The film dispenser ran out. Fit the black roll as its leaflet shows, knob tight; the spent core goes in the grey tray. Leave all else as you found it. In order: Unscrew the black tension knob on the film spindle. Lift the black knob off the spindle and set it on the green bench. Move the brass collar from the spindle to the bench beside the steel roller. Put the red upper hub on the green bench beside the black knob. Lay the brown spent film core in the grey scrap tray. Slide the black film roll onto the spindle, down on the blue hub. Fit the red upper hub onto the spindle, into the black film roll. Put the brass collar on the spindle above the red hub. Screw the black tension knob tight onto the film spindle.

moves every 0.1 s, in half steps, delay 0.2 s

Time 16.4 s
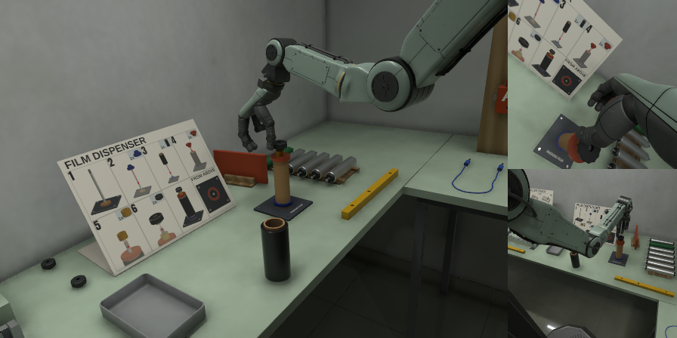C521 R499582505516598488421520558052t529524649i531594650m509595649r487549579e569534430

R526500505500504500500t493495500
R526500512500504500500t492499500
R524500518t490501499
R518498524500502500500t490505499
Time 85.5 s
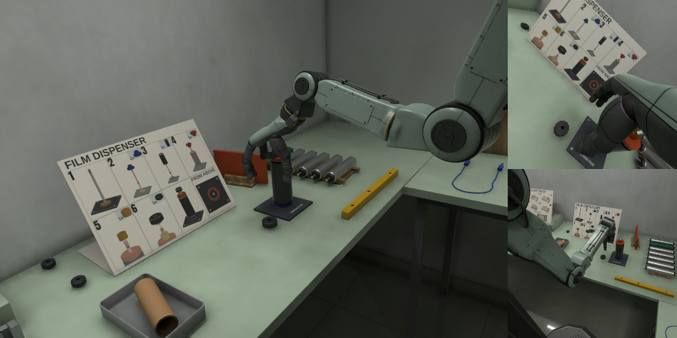C521 R502598478501600500412501548085t519504648i531608650m508608650r487548580e587550404

R497568483500496500500
R498546489
R501522496502498501500
hold
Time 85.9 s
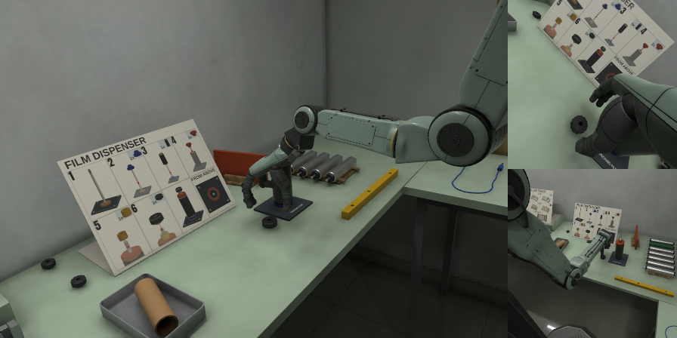C521 R500616473501600500410501545085t519504648i531608650m508608650r487548580e588551402

hold
R500500500
R500502500t500504500i500498500m500498500
R499512502t500507500i500494500m500495500
R501522503t500510500i500491500m500492500
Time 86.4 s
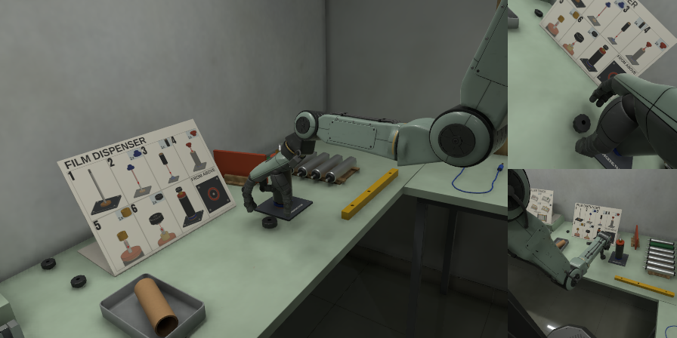C521 R501618473500600500410500544085t519504648i531608650m508608650r487548580e588551401

R502532501t500511500i500490500m500490500
R502538501t500511500i500490500m500489500
R500530500t500510500i500489500m500489500
R500520500t500509500i500489500m500489500
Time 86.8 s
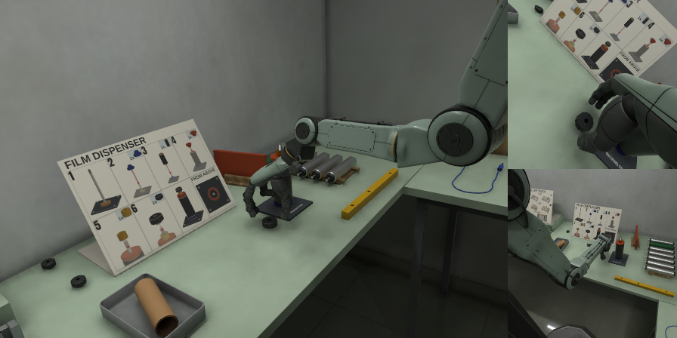C521 R501621473500600500410500544070t519513648i531601650m508602650r487548580e587551402

Rt500509500i500489500m500489500
Rt500509500i500489500m500489500
Rt500509500i500489500m500489500
Rt500499500i500499500m500499500
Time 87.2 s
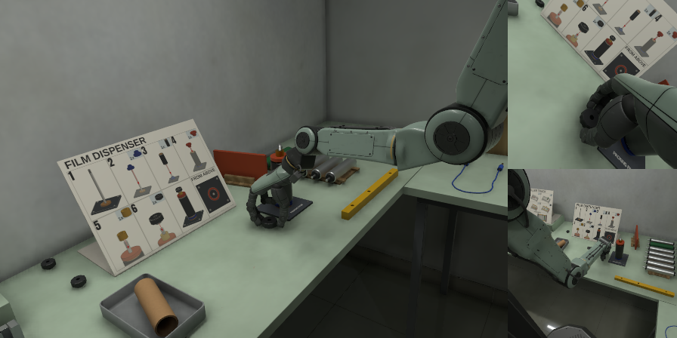C521 R501627473500600500410500544040t519526648i531585650m508586650r487548580e587551403

Rt501511497i499496498m499496497r500501498
Rt503524493i498491496m499491495r500500496
Rt503532490i498485495m499486494
R500500500t503530491r500500496
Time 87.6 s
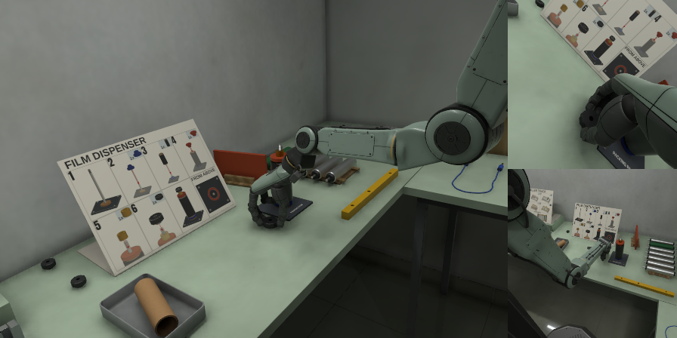C521 R501627473500600500410500544035t519527649i531581650m508581650r487548579e587551403

Rt503530491i498483496m500485495r500500497
Rr500500497
Rr500501497
hold
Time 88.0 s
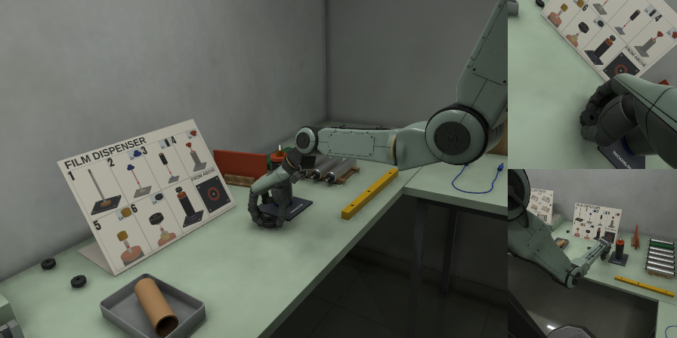C521 R501627473500600500410500544032t520530648i531581650m508581649r487548575e587551403

R500498500r500501497
R500486500
R500468500r500501497
R501446503500492500500
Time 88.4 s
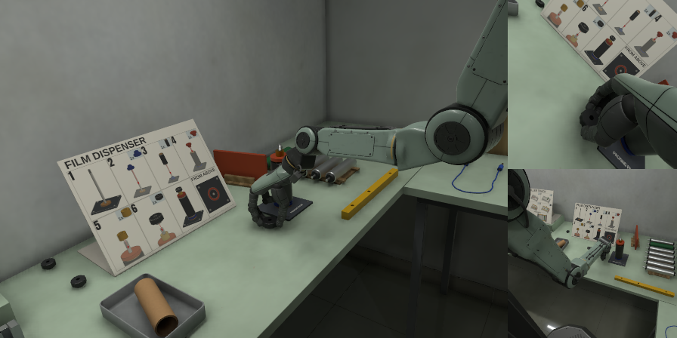C521 R501627473500600500410500544032t520529648i531581650m508580650r487550571e587551403

R501424506498484499500
R499406512498476499500r500501499
R498398513500470500500
R501396517500466500500
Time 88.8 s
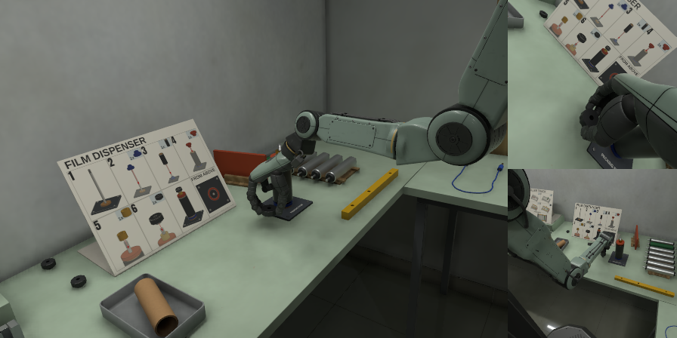C521 R501616474500600500408500538032t520529648i531581650m508580650r487550568e588551403

R505394525498468499500
R512398537498470499500
R518406548498474499500
R525418560498478499500
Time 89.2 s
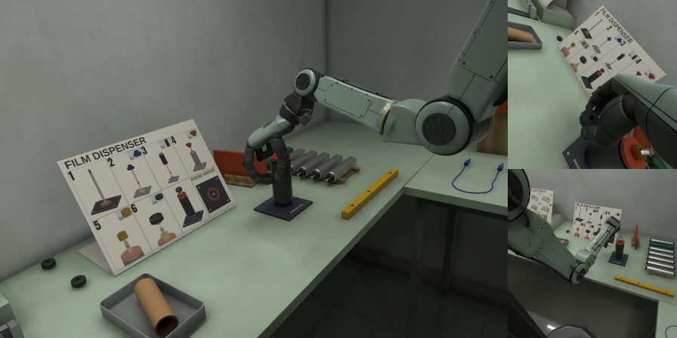C521 R501593478500600501401500516032t520529648i531581650m508580650r487551567e584548410

R530430568498480499500
R528450562498480499500
R525470553500480500500
R518490541500480500500
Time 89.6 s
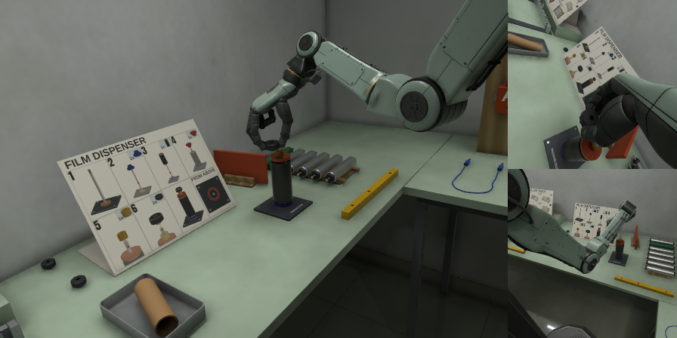C521 R507575490500600501400500498032t520529648i531581650m508580650r487551567e580541425

R513506530498480499500
R510518521500484500500
R506522513500490500500
R502514504
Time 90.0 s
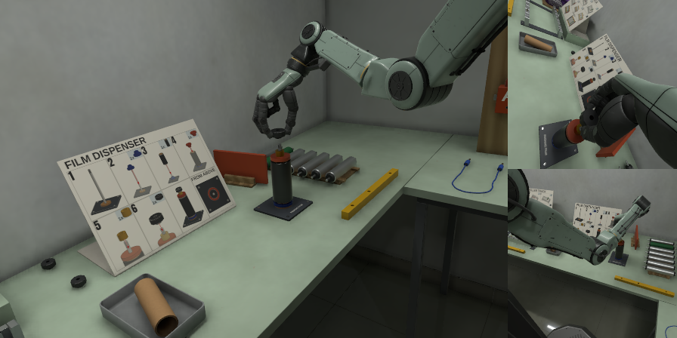C521 R511571499500600500401500484032t520529648i531581650m508580650r487551567e579533436

hold
hold
R500500500
hold
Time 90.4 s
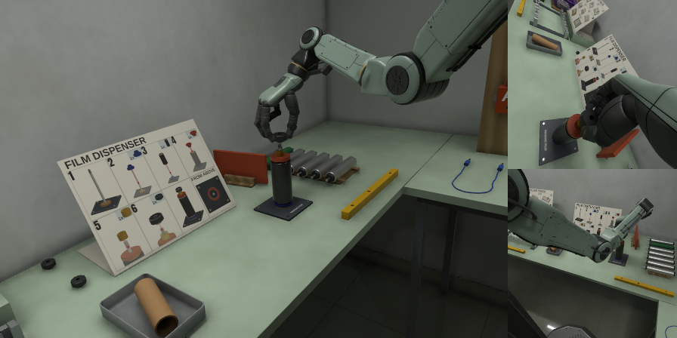C521 R512575501500600500403500477032t520529648i531581650m508580650r487551567e579532438

R499504502
R497508501t502531490
R498510499500498500500
R498508499
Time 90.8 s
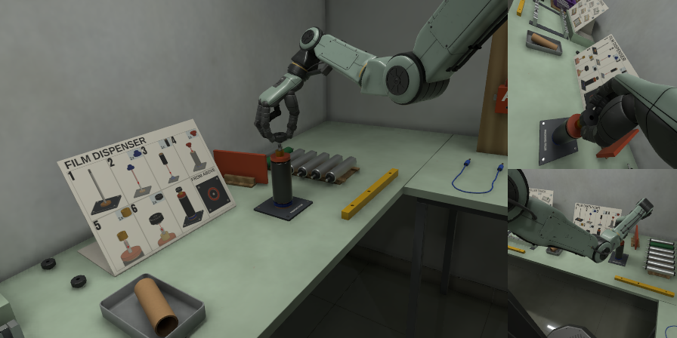C521 R512575501500600500403500477032t520529648i531581650m508580650r487551567e579532438

R500506500
R500506500
R500508500
R500506500
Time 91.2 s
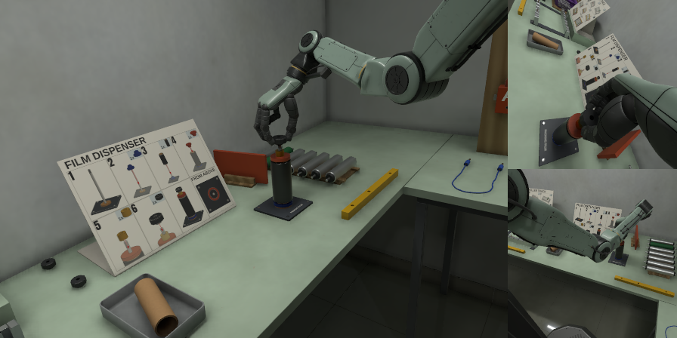C521 R511577501500600500403500477032t519530648i531581650m508580650r487551567e578532438

hold
hold
R500506500
R500510500
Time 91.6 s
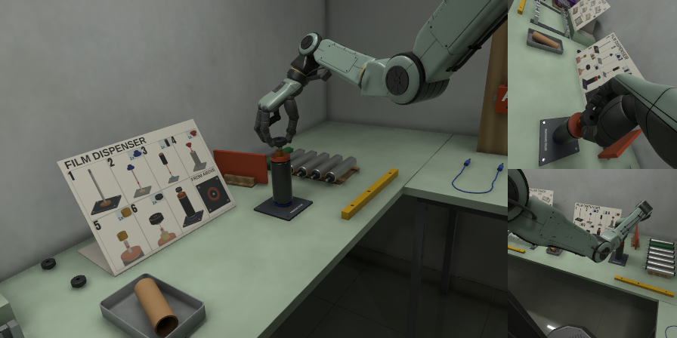C521 R511578501500600500403500477032t519530648i531581650m508580650r487551567e579532438

R500510500
R500508500502504501500
R500506500502516501500
R500504500500532500500
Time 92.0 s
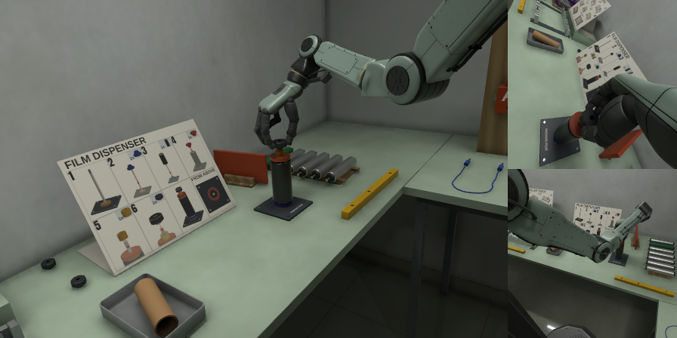C521 R511580501500600500403500477032t519529648i531581650m508580650r487551567e579532438

R500504500498548499500
R500506500500560500500
R500506500501564498500
R500506500501562498500
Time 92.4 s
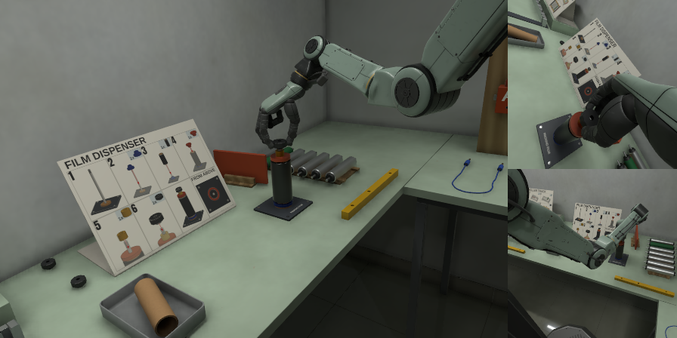C521 R511580501500600499400500505032t519529648i531581650m508580650r487551567e581537432

R499506502500554500500
R502504501500542500500
R502498501501522498500
R499492502501508498500
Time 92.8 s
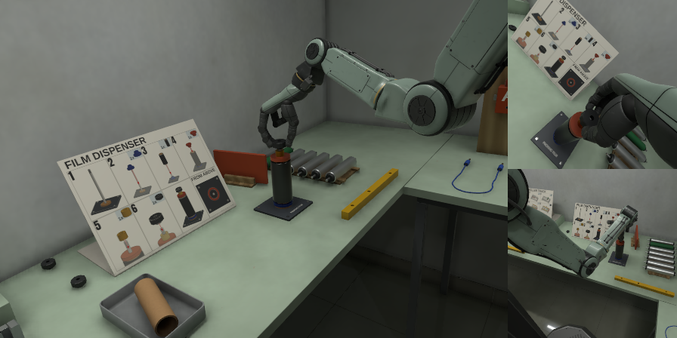C521 R512580501500600500412500547032t518529648i531580650m508580650r487551567e584544421

R500490500t505531491
hold
hold
R500496500t503524493i498488496m500489496
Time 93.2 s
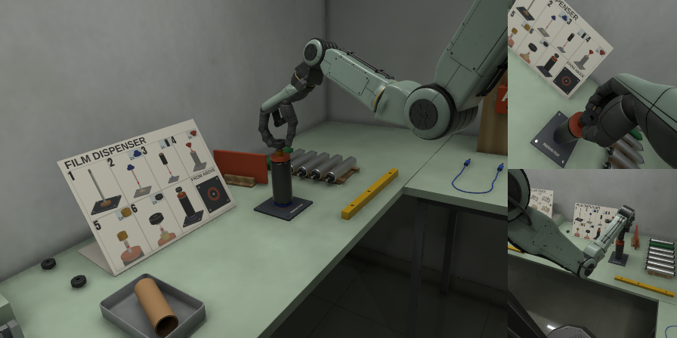C521 R512580501500600500415500553032t519529648i531581650m508580650r487551567e584545419

R499500502500502500500t501508498i499496499m500496499
R495502504496502495500t499500500i500501500m500501500
R489504505492498487500t499500500
R487508508489498483500t500501500i500501500m500502500
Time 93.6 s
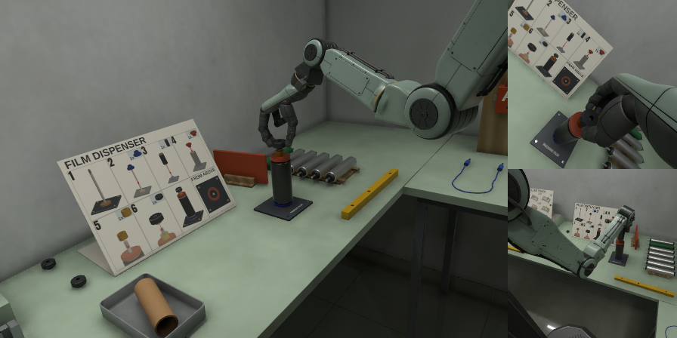C521 R511580501501600500415501553034t519528649i531581650m508580650r487551567e584545419

R486508507491500484500t500502499i500502500
R482508502491500484500t500502499i500504500m500503500
R478508497492500487500t500502499i500507500m500507500r500499504
R472506496496500492500t502501499i500509500m500509500r500497507
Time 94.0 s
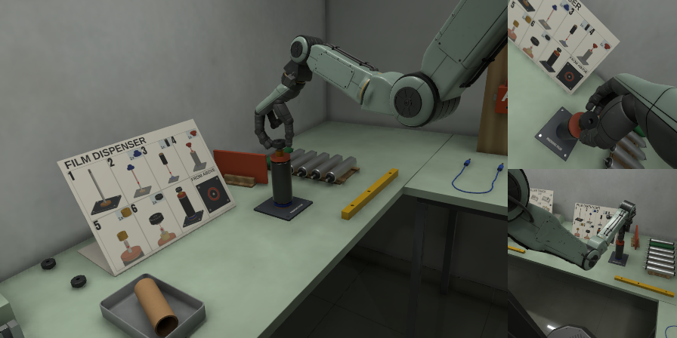C521 R510581502512599492416514552043t518520649i531583650m508582650r487551567e578540425

R467504495t503501500i500509500m500510500r500497508
R464504500t503505500r500499507
R464504507t502509500r500500505
R472502517t499513499
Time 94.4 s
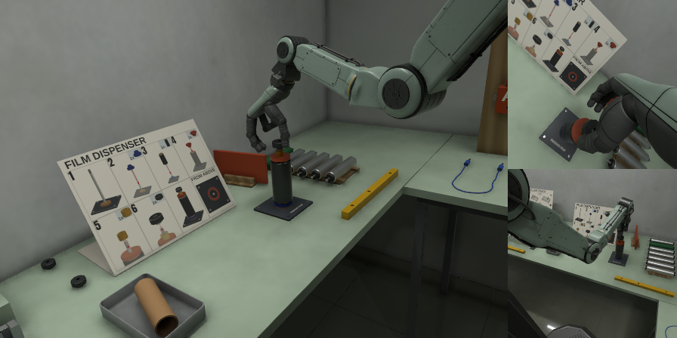C521 R504582501517598489417520552065t520509649i531593650m508593650r487548575e573536428

R482502524t496514499r500500502
R493504529t493511499
R502504530t491507499
R513504530t488503500
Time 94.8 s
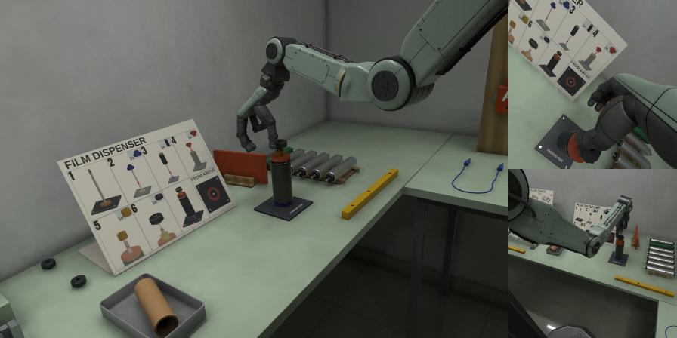C521 R499582503517598489417520552059t527517648i531594650m508595650r487548579e569533431

R523504527t488497500
R526506519t490493501
R527506510t493488501
R529504500t497487501
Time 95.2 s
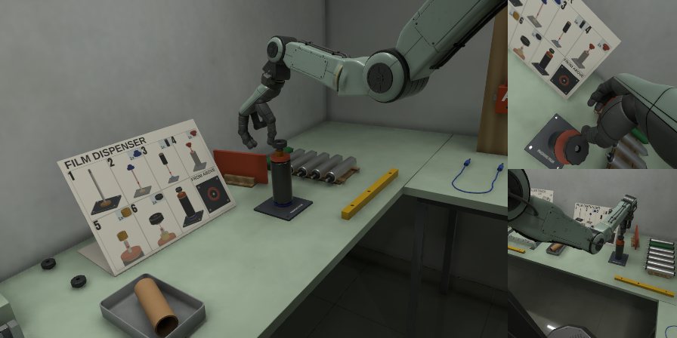C521 R500582510517598489417520552046t518530647i531594650m508595650r487548580e568529435

R529504493t501487501
R524504485t504488501
R519504479t506490501
R512504474t508492501
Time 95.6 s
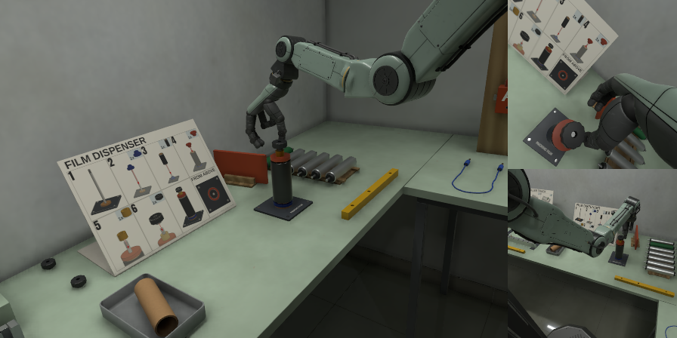C521 R505582511517598490417520552055t512521648i531594650m508595650r487548580e571531435

R505502470t509496501
R495502471t509499501
R487504472t509503501
R479502477t508506500
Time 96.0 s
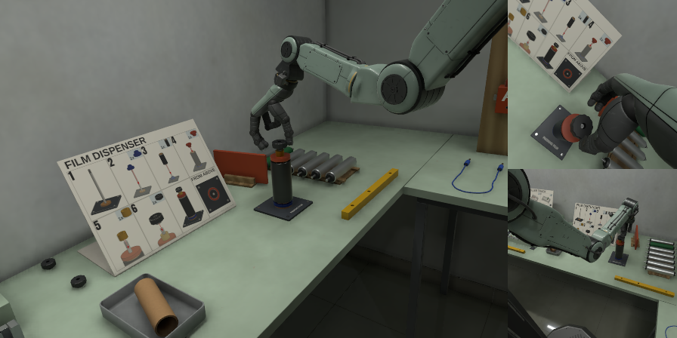C521 R508582506517598490416519551067t515509649i531594650m508595650r487548580e574535431

R475502483t506509500
R474502492t503512500
R473502501t500513500
R476500511t498513499
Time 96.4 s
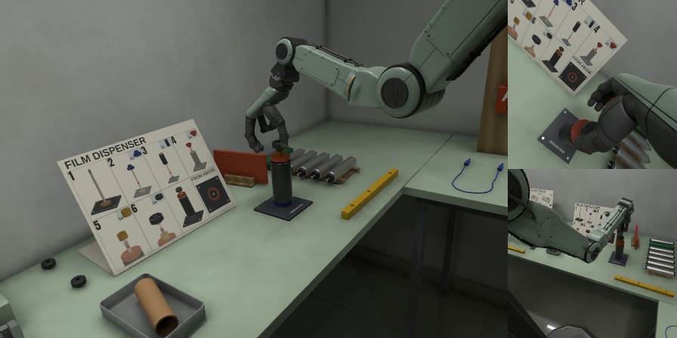C521 R505582502517598490417520551068t523507649i531594650m508595650r487548580e572536428

R482502519t495513499
R491502525t493510499
R498502528t491506499
R507504529t489502500
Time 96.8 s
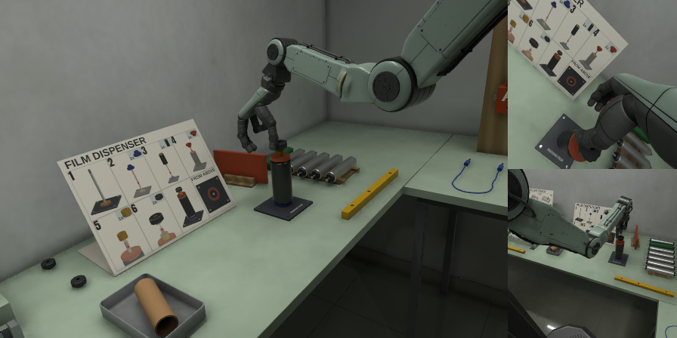C521 R499582504517598489417520552055t528520648i531594650m508595650r487548580e569533430

R516504527t488498500
R524504521t489493500
R527504513t492489501
R528506504t495486501
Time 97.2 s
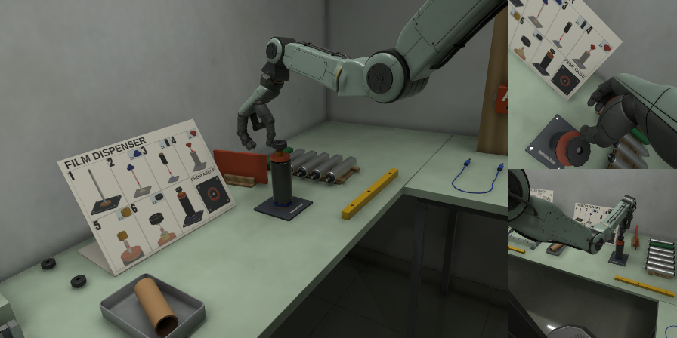C521 R499582510517598489417520552046t520530647i531594650m508595650r487548580e568530435

R530506498t499485501
R528504487t502486501
R523504479t505489501
R514502476t507492501
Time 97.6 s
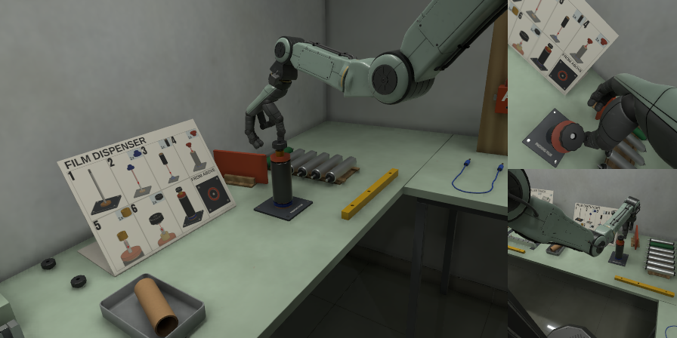C521 R505582511517598490417520552056t512520648i531594650m508595650r487548580e570531435

R506502473t508495501
R498502470t509499500
R491502470t509502500
R482502476t508506500
